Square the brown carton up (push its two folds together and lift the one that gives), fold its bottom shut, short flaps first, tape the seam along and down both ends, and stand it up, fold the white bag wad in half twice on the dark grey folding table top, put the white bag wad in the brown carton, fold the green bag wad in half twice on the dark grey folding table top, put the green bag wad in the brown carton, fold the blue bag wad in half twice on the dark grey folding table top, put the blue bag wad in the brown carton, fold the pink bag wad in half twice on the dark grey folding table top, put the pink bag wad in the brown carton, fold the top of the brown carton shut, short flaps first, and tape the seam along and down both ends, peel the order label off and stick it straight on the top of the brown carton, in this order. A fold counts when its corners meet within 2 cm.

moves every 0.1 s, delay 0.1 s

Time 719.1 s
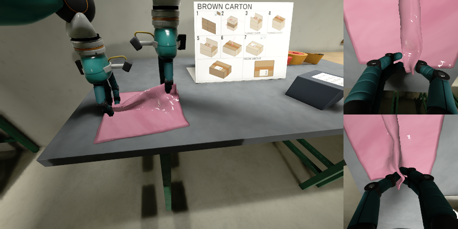C541 R496545333500600500487500599000t500492645i512503646m488504646e559463299 L455556327500600502512502401015t500530645i512496646m488500646e404493272 E493540

Lt500499500i500499500
Lt500489498i500505497m500506497
Lt500479494i500512494m500514493
Lt500473491i500517491m500518490
Lt500479492i500515493
Li500514493
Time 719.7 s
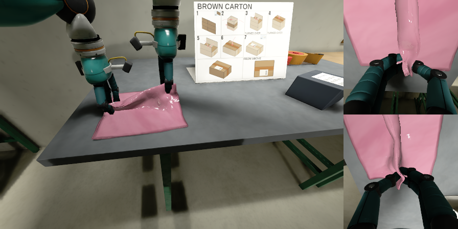C541 R496545333500600500487500599000t500492645i512503646m488504646e559462299 L455556327500600502512502401000t500521643i512503643m488506643e404493272 E493540

Lt500479491
L499504500i500514492
L499505500
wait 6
L500502500
L499503500
hold
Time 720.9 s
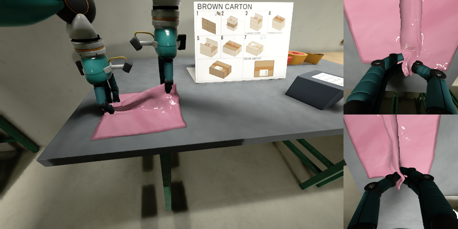C541 R496545333500600500487500599000t500492645i512503646m488504646e559463299 L455556327500600502512502401000t500521643i512504644m488506644e404493272 E493540

hold
L499502499
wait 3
L499502499
hold
L500501500
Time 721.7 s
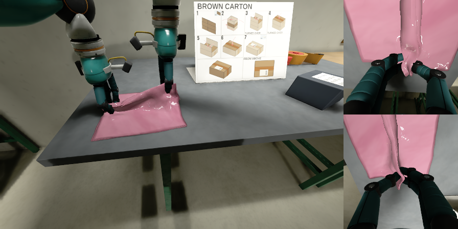C541 R496545333500600500487500599000t500492645i512504646m488504646e559462299 L455556327500600502512502401000t500520643i512505643m488506644e404493272 E493540

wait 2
R501498499 L498492501
R502495498 L495483503499500500500
R503492497500501500500 L495479504
R503492496 L496479503499501500500
R503489496500501500500 L496478502499501500500
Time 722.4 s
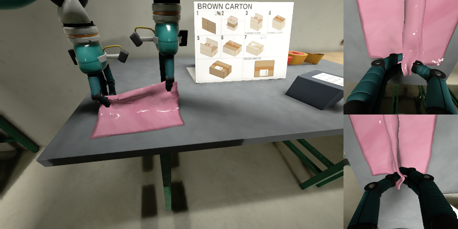C541 R497543332500600500488500599000t500492645i512504646m488504646e561461299 L454549328500600501512501401000t500520643i512505643m488506644e403490272 E493540

R503484496 L496477500
R503480495 L498475497
R502476494 L499474495i500514492
R502474493 L500474493
R503474490 L500473491
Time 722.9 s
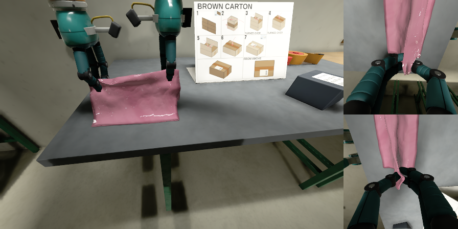C541 R498532329500600501489499599000t500492645i512504646m488504646e564455299 L453536327500600501511501401000t500520643i512505644m488506644e401484273 E493540

R505472484e510479496 L502472485
R506469479e512476495 L504469479e490483497
R507469475e514477494 L506469475e488475497
R509473472 L507472472e489477496
R513480469 L512479469499500499500e492482497
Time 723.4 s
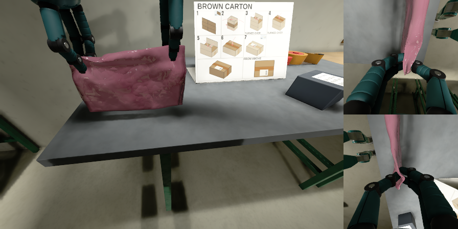C541 R500517319500600501489499599000t500492645i512504646m488504646e570444296 L455520317499600501511501401000t500520643i512505644m488506644e397475272 E493540

R517487465 L516487466e494483497
R520494461 L520495462e498489500
R523497460 L523497460e502495502
R524501459 L524500459
R522500462 L522500462
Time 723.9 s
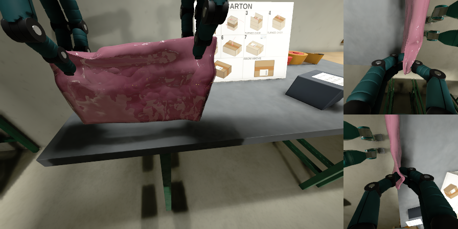C541 R510512299500600501489499599000t500492645i512504646m488504646e582437292 L465515297500600500511500401000t500520643i512505644m488506644e395468272 E493540

R514500476 L514500476
L505501491
hold
hold
hold
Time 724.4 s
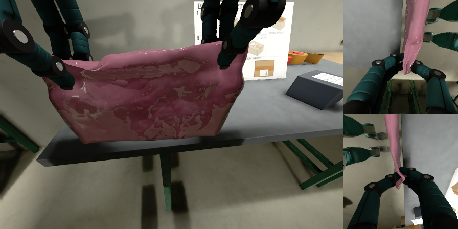C541 R515512291500600500489500599000t500492645i512504646m488504646e588436289 L469515288500600500511500401000t500520643i512505644m488506644e397469273 E493540

hold
hold
L500500500
hold
hold
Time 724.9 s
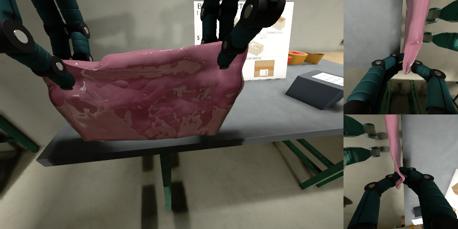C541 R515512291500600500489500599000t500492645i512504646m488504646e588436289 L469515288500600500511500401000t500520643i512505644m488506644e397469273 E493540

hold
hold
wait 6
B500498500
B501494500
B502489500
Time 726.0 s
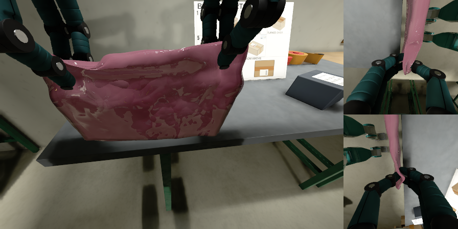C541 R515512291500600500489500599000t500492645i512504646m488504646e588436289 L469515288500600500511500401000t500520643i512505644m488506644e397469273 E493540

B504484500
B505480500
B505475500
B506471500
B507469500
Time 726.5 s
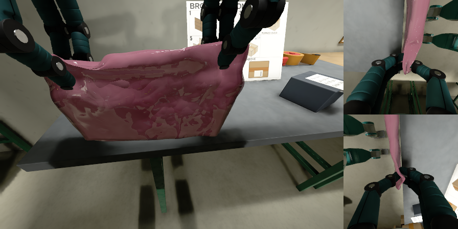C541 R515512291500600500489500599000t500492645i512504646m488504646e588436289 L469515288500600500511500401000t500520643i512505644m488506644e397469273 E493540

B507466500
B507464500
B508464500
R501500499 B508464500
B507464500
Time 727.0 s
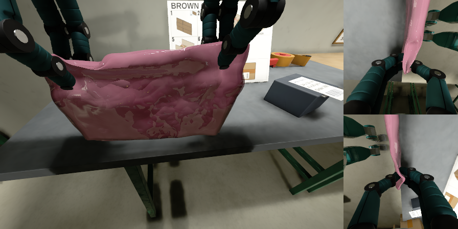C541 R515512291500600500489500599000t500492645i512504646m488504646e588436289 L469515288500600500511500401000t500520643i512505644m488506644e397469273 E493540

B507465500
B507467500
B507469499
B506472499
B505477500
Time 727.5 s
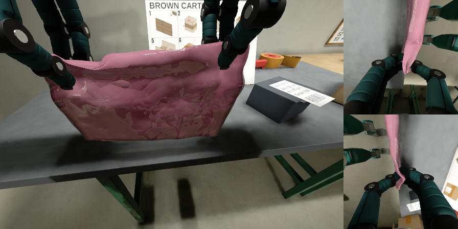C541 R515512290500600500489500599000t500492645i512504646m488504646e588436289 L469515288500600500511500401000t500520643i512505644m488506644e397469273 E493540

B504481501
B503486500
B502491500
B501496500
hold
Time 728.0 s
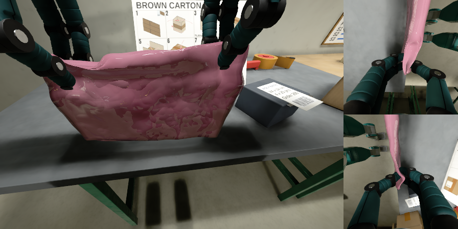C541 R515512290500600500489500599000t500492645i512504646m488504646e588436289 L469515288500600500511500401000t500520643i512505644m488506644e397469273 E493540

hold
hold
R500505499 L501504499
R500509498 L501509498
R500511497 L500511497
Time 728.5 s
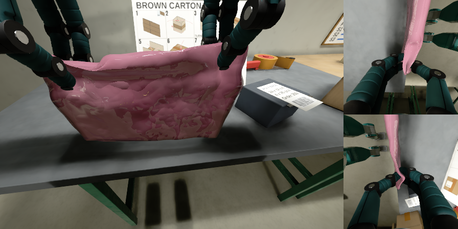C541 R514512290500600500489500599000t500492645i512504646m488504646e588436289 L469515288500600500511500401000t500520643i512505644m488506644e397469273 E493540

R500511498 L500511497
R500512500 L500512499
R499514502499500500500 L500515502
R499518507498500500500 L499518506498500500500
R499522511497500500500 L498521509497500499500
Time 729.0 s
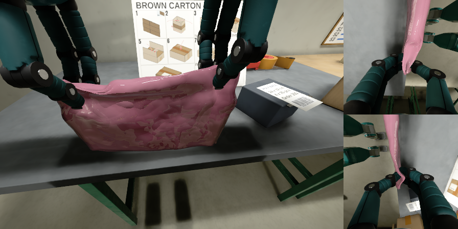C541 R514518290500600500489500599000t500492645i512504646m488504646e587440291 L469521287500600500511500401000t500520643i512505644m488506644e397473273 E493540

R498523515497500499500 L498523512497500499500
R498522518497500499500 L497522515497500500500
R498521520496500500500 L497521517496500500500
R498520523496500500500 L497519519496500499500
R497519525496500499500 L497518520496500499500
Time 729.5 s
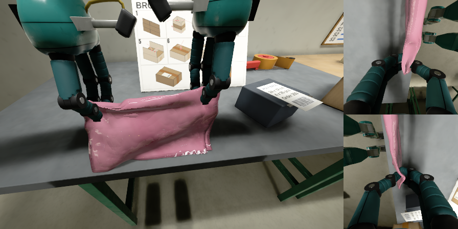C541 R513531298501600493489507599000t500492645i512504646m488504646e584449294 L468534294501600493511493401000t500520643i512505644m488506644e398480273 E493540

R497519525496500499500e488513505 L496517521496500500500
R497518525496500500500 L497516522496500500500
R497517526496500500500 L497515522496500499500
R497516526496500499500 L497514522496500499500
R497516526495500499500 L496513523495500500500
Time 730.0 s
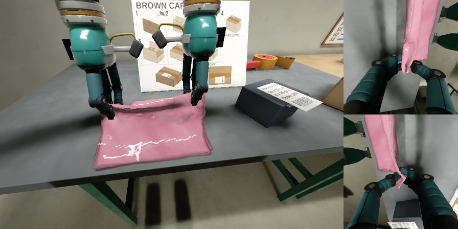C541 R512541312502599484489516598000t500492645i512504646m488504646e578458297 L467543306502599484511484402000t500520643i512505644m488506644e403484275 E493540

R498514524495500500500 L496511522495500500500
R499513521496500500500 L497510519496500499500
R498512519496500499500 L498509517496500499500
R498511519496500499500 L497508517495500500500
R498511519496500499500 L497508517495501500500
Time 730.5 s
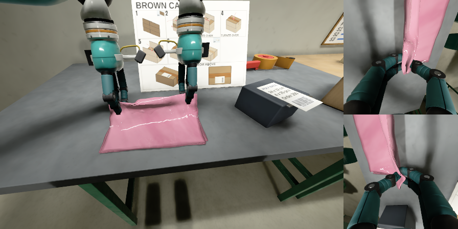C541 R510549324503597475489525596000t500492645i512504646m488504646e568467299 L466549317503597475511475404000t500520643i512505644m488506644e412486278 E493540

R499510517496500499500 L497508516496501500500
R500506510 L498505509498500500500
R500502504499500500500 L499501503
hold
hold
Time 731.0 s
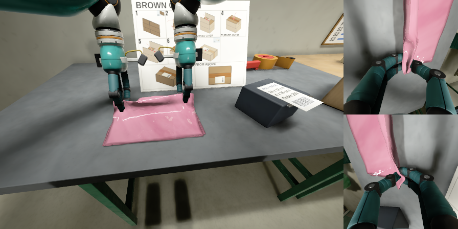C541 R509553330503595469490531594000t500492645i512504646m488504646e559473299 L465552323503595469511469406000t500519643i512505644m488506644e421487281 E493540

Rt500523486i500482490 Lm500513492
Rt500515491i500490494m500489494 Lt500485495i500505496m500504496
R501499500t500499498i500505499m500505499 L499499500t500495499i500488501m500487501
Rt500487501i500516501m500515501 Lt500502502i500477502m500478502
Rt500485502i500517501m500517501 Lt500505502i500478502m500477502
Rt500486502i500514501m500514501 Li500482502m500482502
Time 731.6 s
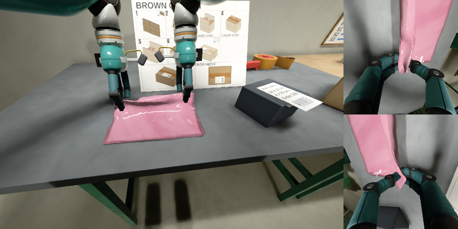C541 R510553330503595469490531594002t500490644i512509645m488509645e559473299 L465552323503595469511469405004t500517643i512495645m488495645e421487281 E493540

Rt500494500i500506500m500506500 Lt500503501i500492501m500491501
Rt500499500
hold
hold
R500500501
R500499501 L500499501
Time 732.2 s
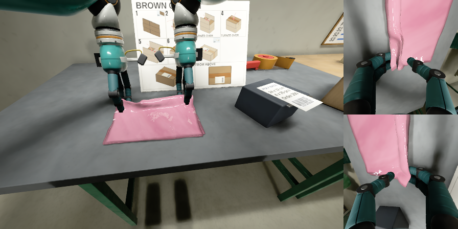C541 R510553330503595469490531594026t500478645i512521646m488522646e560473299 L465552323503595469511469405026t500523645i512479647m488479646e420487281 E493540

hold
hold
R500499501t500495500i500504500m500504500 L500498501t500504500i500495500m500495500
R500493503t500493500i500507500m500506500 L500492506t500507500i500493500m500493500
R499486504t500496500i500504500m500504500 L499486511t500504500i500496500m500496500
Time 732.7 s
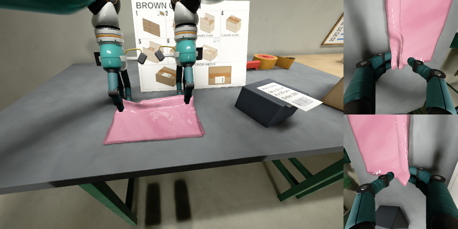C541 R510552331503595469490531594028t500477645i512522646m488522646e559473299 L465551324503595469511469405028t500523645i512478647m488478646e421486281 E493540

R499482503t500490500i500510500m500510500e500486501 L499482511t500510500i500490500m500490500
R500481502t500490500i500510500m500510500 L499482508t500509500i500490500m500490500
R500481499 L499482505t500508500i500492500m500492500
R500483496500499500500t500496500 L500484503500499500500
R500489492501492501500 L500490502501492501500
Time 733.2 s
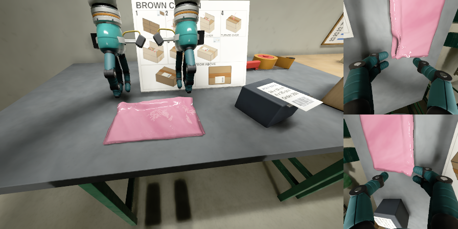C541 R510542331503595469490531595054t500464646i512535647m488535646e560467299 L465541328503595470511469405054t500536645i512465647m488465646e423481283 E493540

R501494488502486503500 L500496501502486503500
R501498484503483503500 L499499500503483503500e490497498
R501499483503482503500 L500499500503482503500
R501500482502482503500 L500499501503482503500
R501501481502482503500 L500501501502482503500
